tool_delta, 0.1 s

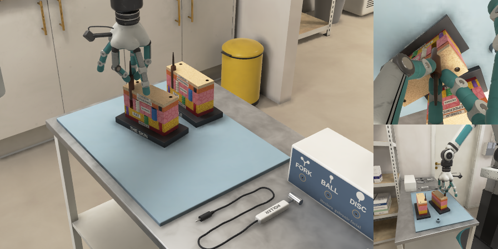R -147 625 1206, -1 100 0, 68 0 73, 10, tips 0 -13 146, 89 -29 145, 8 10 147, -7 10 146, -89 -29 145. Base. Camera 793, 0 54 84, 100 0 0

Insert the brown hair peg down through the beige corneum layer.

R500500515500500500490t500511494i500500500m493492494r506493495l500500500
